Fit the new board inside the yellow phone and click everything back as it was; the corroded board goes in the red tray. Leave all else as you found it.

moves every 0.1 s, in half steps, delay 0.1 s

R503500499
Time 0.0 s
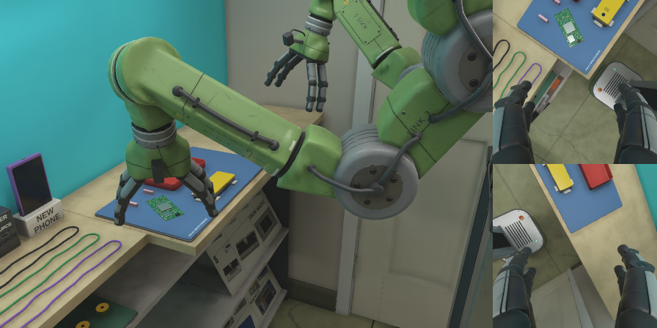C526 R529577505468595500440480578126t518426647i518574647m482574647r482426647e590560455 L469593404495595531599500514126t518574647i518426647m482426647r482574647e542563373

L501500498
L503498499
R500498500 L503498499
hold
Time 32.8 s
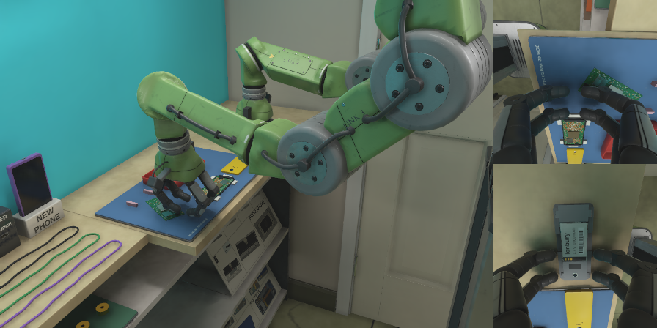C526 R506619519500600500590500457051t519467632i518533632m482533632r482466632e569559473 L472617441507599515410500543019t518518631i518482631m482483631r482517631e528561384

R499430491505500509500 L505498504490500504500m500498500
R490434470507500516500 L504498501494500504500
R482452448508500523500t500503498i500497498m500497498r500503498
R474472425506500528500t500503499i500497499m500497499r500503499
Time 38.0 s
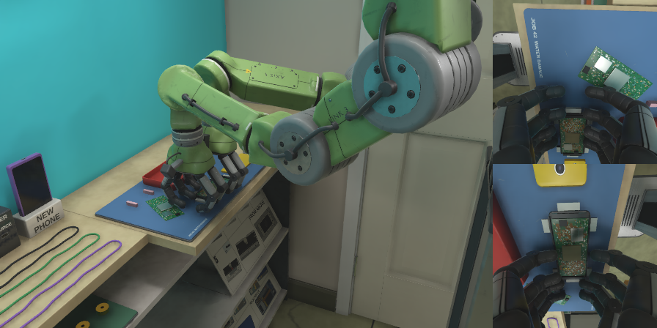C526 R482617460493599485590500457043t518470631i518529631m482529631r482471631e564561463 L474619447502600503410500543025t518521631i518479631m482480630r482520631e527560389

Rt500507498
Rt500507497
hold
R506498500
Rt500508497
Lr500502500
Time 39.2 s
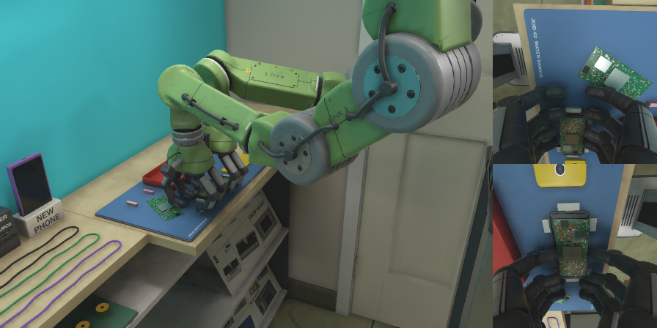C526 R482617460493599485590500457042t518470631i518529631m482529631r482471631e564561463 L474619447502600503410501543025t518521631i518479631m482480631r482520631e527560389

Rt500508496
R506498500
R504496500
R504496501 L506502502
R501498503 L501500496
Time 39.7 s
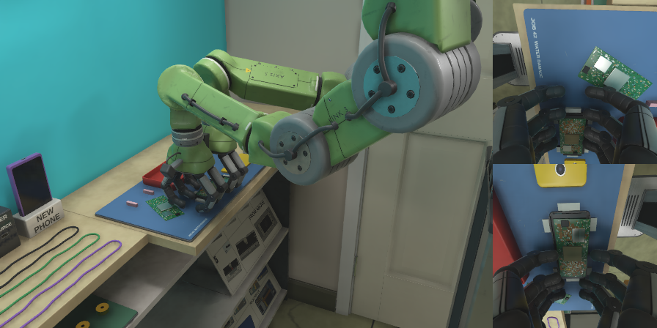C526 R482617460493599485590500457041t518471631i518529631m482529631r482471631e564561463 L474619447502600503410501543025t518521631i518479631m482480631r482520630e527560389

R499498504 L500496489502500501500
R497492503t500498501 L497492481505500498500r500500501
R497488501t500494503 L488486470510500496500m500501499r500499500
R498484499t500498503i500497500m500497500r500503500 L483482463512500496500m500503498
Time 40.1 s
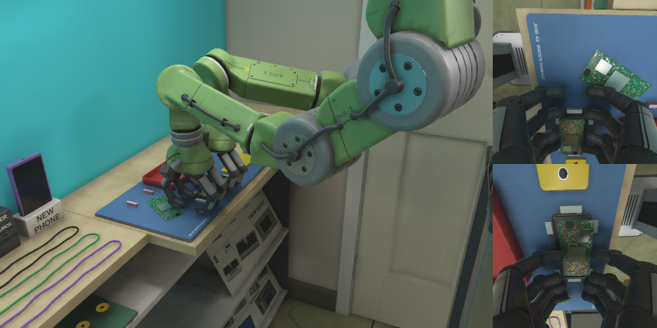C526 R482616461493599485590500457037t518476629i518529631m482529631r482471631e563561464 L474618444503600506410500543025t518521631i518479631m482476633r482522631e527560387

R501482503508500497500t500503501i500495500m500495500r500505500 L487488473508500497500m500503498
R503484508513500494500i500495500m500495500r500505500
R503490508510500496500t500503500i500495500m500495500r500505500 Lm500501499
Rt500499500i500498499m500497499r500503499
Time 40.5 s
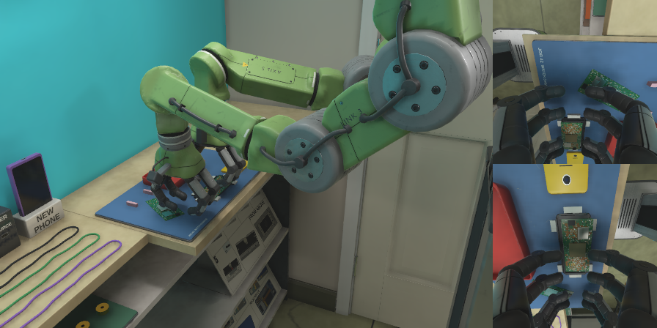C526 R481613462495599490590500457031t518477630i518524630m482524631r482476631e561559463 L471616440505599511410500543025t518521631i518479631m482479631r482521631e528560385

R502498501t500504498i500491496m500491496r500509496
Rt500501500i500499500m500499500r500501500
Rt500503499i500494498m500494498r500506498
Rt500499501i500503502m500503502r500497502
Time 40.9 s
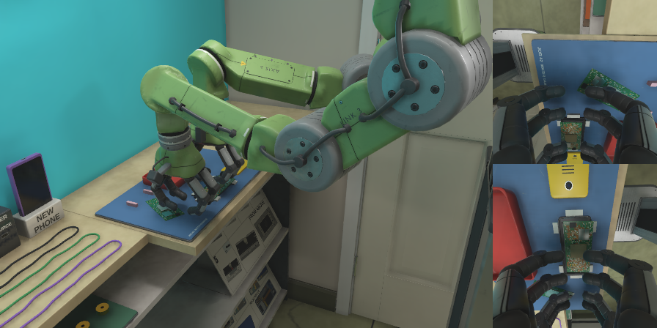C526 R482613462496600491590500457024t518479630i518519629m482519629r482481629e561559463 L471616440505599511410500543025t518521631i518479631m482480631r482521631e528560385

L503500499
hold
hold
Rm500501500
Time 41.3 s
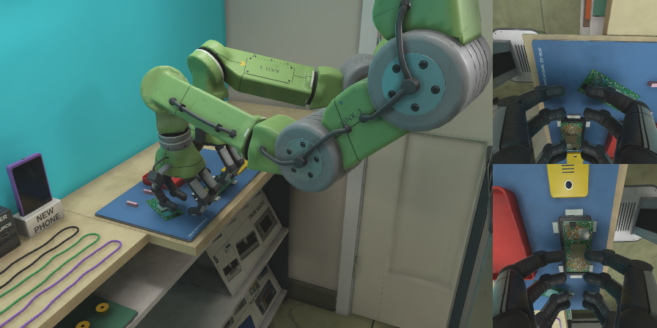C526 R482613462496600491590500457027t518478630i518521630m482521631r482479630e561559463 L471616440505599511410500543025t518521631i518479631m482480631r482521631e528560385

R503500499
R505512493503500499500
R505522487506502496500
R504524489506502496500
R502518494
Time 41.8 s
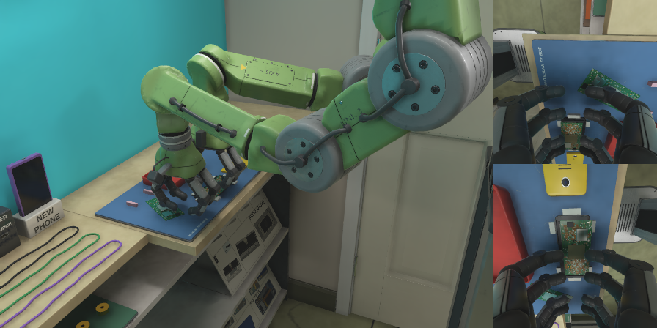C526 R482616460498600494590500456027t518478630i518521630m482521630r482479630e561560462 L471616440505599511410500543025t518521631i518479631m482480631r482521631e528560385

R503512499
hold
hold
Rt500503501i500498501m500497500r500503500
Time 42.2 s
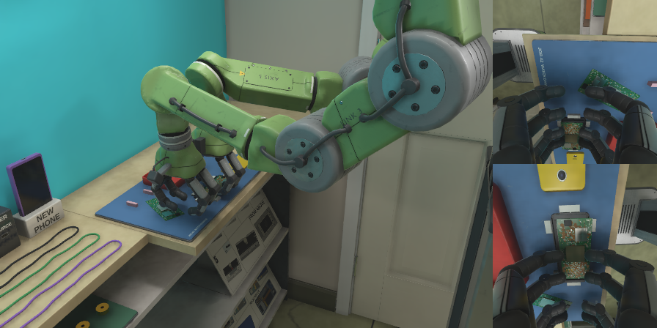C526 R482617460498600495590500456027t518478630i518521630m482521630r482479630e561560462 L471616440505599511410500543025t518521631i518479631m482480631r482521631e528560385

Rt500505501i500496501m500495500r500505500
hold
Rt500503500i500495500m500495500r500505500
Rt500499499i500498499m500499499r500501499
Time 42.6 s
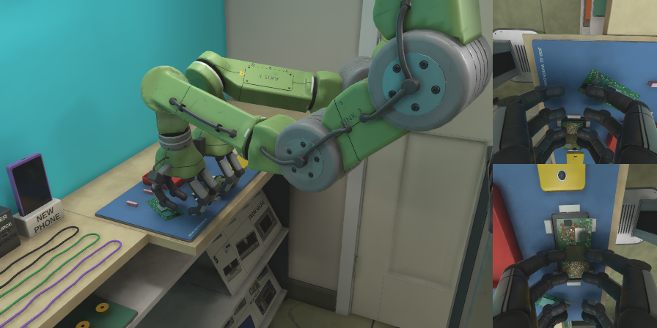C526 R482617460498600495590500456020t518483631i518519630m482516630r482484630e561560462 L471616440505599511410500543025t518521631i518479631m482480631r482521631e528560385

Rt500501499i500495498m500496498r500504498
Rt500502499
Ri500495499m500496499r500504499
Rt500504499i500494498m500497499
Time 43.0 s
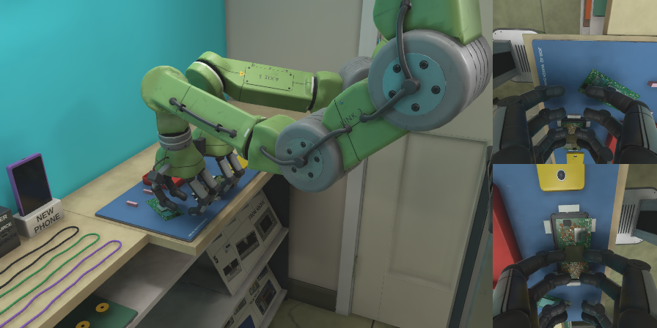C526 R482618460498600495590500456020t518482630i518518630m482513629r482488629e561560462 L471616440505599511410500543025t518521631i518479631m482480631r482521631e528560385

hold
Ri500493498r500502500
R502500501m500498499r500502499 L501496498
R502492501t500505498i500491497m500497499r500503499 L498482495
R503482499499500502500t500507498i500489497m500496499r500504499 L494464487
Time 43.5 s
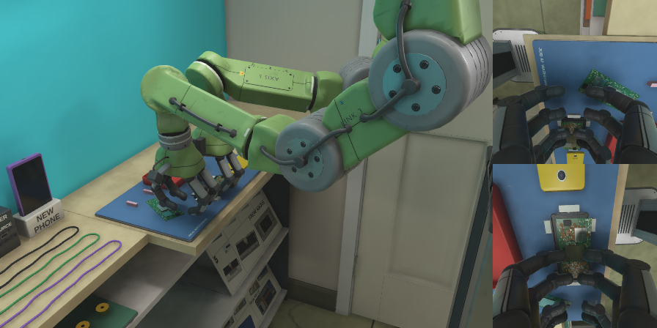C526 R482617460498600495590500456020t518482630i518518631m482510628r482491628e560560462 L471614439505599511410500543025t518521631i518479631m482480631r482521631e528560385

R503464499500500504500t500508497i500488496m500496499r500504499 L489446474501498503500
R501452503499500508500t500509496i500488494m500496498r500504498 L480436458500494506500
R490454509498500516500t500508496m500497499 L469444438500488511500
R477466519497498523500t500506497i500490495m500500501r500499500e513496505 L457458420500484517500e504498489
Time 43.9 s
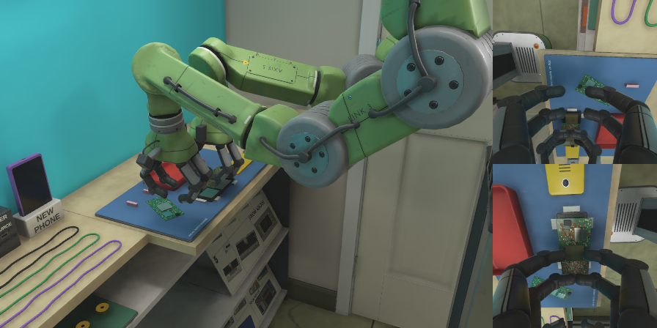C526 R481609461491599494590506456019t519483632i518518632m482507627r482494627e563559462 L466603431500599512408495539025t518521631i518479631m482480631r482521631e529557382

R463482528496498522500t500505497i500492496m500502501r500498501 L450466411498482521500
R451492536494500521500t500504498i500493497m500503502r500497502 L448466410498482521500
R441498545493500517500i500494497m500503502r500497502 L448468410498482521500
R435500549493500508500t500503498i500495497m500503501 L449468413498480521500
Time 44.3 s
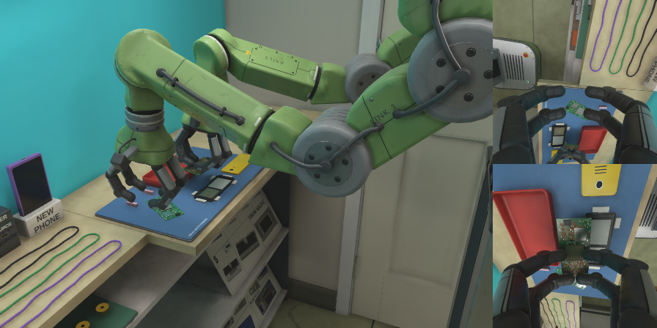C526 R470606468477597490588517456019t519483632i518518632m482509629r482491629e560559465 L455595412484598511405482527025t518521631i518479631m482480631r482521631e532558377

R439502545492500493500i500495498m500503501r500498501e462494515 L452470414498480521500e512490487
R448504537492500482500i500496498r500498501 L454470421499484519500
R458502529492498477500t500502499 L466478439499488514500
R468500520494498483500t500503499i500495498 L477484461498490510500
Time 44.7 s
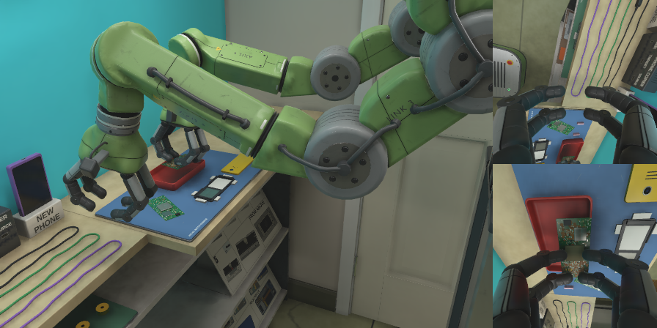C526 R459607476487598483590505456019t519482631i518518632m482512630r482489630e542553471 L445589396471595508406470516025t518521631i518479631m482480631r482521631e534557375

R487500512497500490500t500504498i500493497m500498499r500502499 L490492481
Rt500505497i500492496m500497498r500503498 L500496494
R504498500 L504498500499500502500
hold
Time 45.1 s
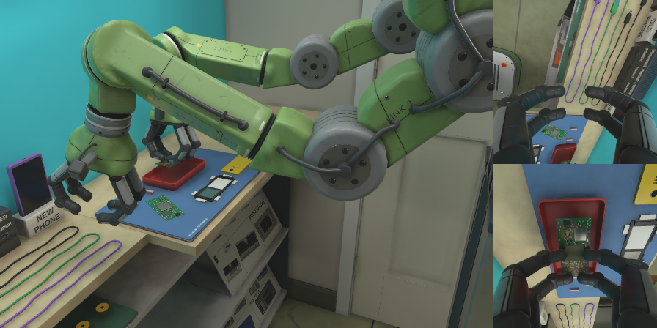C526 R457608478491598482590500456019t519482632i518518632m482509628r482491628e538550472 L443589393468595507406468513025t518521631i518479631m482480631r482521631e534557374

Rm500499500
hold
hold
hold
